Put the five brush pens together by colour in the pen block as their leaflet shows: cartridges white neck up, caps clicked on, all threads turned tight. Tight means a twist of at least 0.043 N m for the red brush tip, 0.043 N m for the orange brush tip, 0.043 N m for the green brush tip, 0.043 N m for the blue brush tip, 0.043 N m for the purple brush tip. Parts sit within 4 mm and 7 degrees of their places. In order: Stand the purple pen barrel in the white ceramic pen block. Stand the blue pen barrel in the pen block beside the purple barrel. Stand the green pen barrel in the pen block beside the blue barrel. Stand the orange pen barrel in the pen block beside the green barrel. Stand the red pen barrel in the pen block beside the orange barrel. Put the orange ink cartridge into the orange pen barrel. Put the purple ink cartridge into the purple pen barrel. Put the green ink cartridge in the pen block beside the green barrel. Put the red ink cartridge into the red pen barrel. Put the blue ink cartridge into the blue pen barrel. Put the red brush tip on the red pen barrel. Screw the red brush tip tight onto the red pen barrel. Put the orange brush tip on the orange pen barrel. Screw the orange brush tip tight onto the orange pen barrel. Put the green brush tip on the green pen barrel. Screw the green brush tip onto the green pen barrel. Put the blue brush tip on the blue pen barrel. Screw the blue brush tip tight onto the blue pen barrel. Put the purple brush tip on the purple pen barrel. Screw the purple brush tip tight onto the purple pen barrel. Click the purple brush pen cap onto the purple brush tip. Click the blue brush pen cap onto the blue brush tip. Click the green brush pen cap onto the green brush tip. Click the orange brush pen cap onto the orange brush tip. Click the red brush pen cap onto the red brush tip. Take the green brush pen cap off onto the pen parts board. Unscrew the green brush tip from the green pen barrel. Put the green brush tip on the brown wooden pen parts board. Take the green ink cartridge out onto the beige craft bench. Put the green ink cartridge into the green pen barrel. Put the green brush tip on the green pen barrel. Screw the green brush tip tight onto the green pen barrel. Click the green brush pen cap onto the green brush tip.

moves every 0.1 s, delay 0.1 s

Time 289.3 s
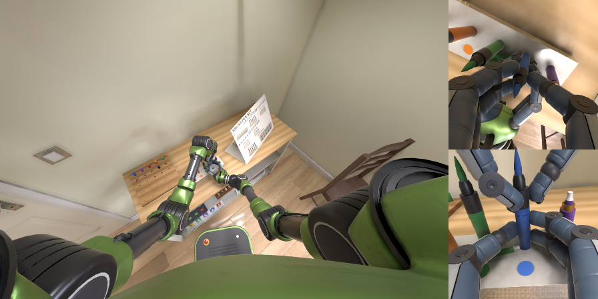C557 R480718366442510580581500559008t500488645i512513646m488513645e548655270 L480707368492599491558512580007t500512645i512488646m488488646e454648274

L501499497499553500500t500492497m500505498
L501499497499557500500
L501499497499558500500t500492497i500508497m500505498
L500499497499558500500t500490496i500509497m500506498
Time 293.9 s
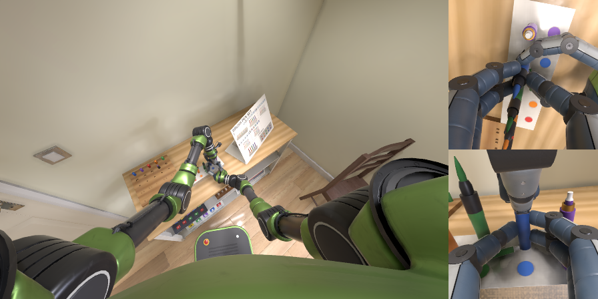C557 R480718365442510580581500559008t500488645i512513646m488513645e548655270 L480707366491599510563513423006t500511644i512488646m488489646e456640290

L499499501500475500500t500504500i500496500m500496500
L500499501501458500500t500506500i500494500m500493500
L501499500501447500500t500505501m500495500
L501499499501443500500
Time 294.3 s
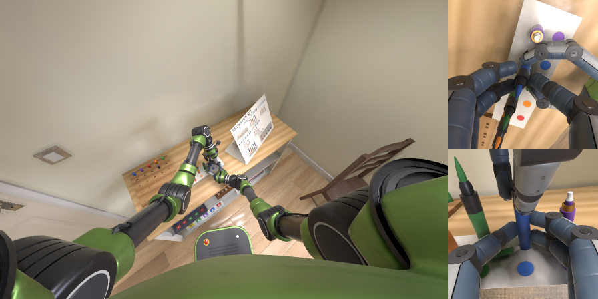C557 R480718365442510580581500559008t500488645i512512646m488513645e548655270 L479707367489599507580513441015t500516644i512484647m488485646e455641288

L500499500501443499500i500499500
L500499500501443499500
L500500500502443499500
L500500500502443499500t500496500i500504500m500504500
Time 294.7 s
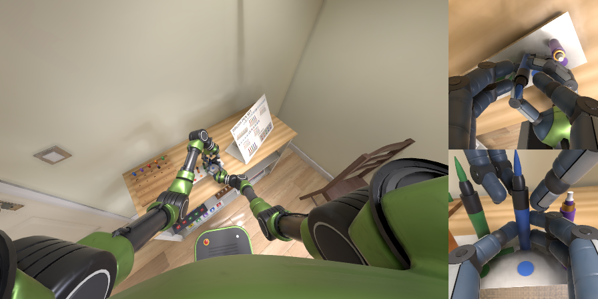C557 R480718365441510580581500559008t500488645i512512646m488513645e548655270 L479707367487599499599513508021t500519645i512481647m488482646e453645281

L500500500502443500500t500495500i500505500
L500499500501445500500t500495500i500505500m500504500
L501498501501460500500t500495500i500505500m500505500
L501499500501477499500i500505500
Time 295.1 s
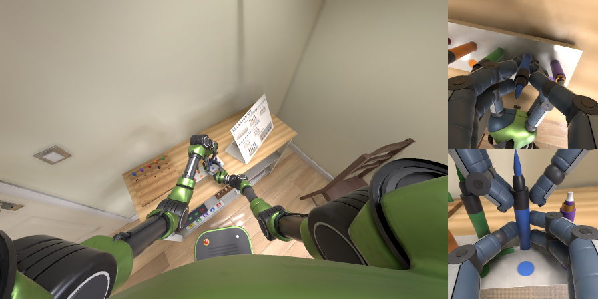C557 R480718366442510580581500559008t500488645i512512646m488513645e548655270 L479707367490599491569513571012t500515645i512485647m488485646e453648275

L501500500501493500500t500499500i500501500m500501500
L500500499501505500500t500496498i500504498m500502499
L501500498500525501500t500495498m500503499
L501499497499542501500
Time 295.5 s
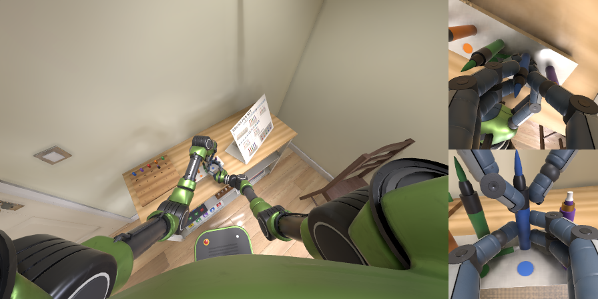C557 R480718366442510580581500559008t500488645i512513646m488513645e548655270 L480707368493599491556512582007t500512645i512488647m488488646e454648274

L501499498499553500500t500495498i500505499m500503499
L501499498499557500500t500494497i500506498m500504498
L501499497499558499500t500492497m500505498
L500499497499557500500t500492497i500507497m500505498
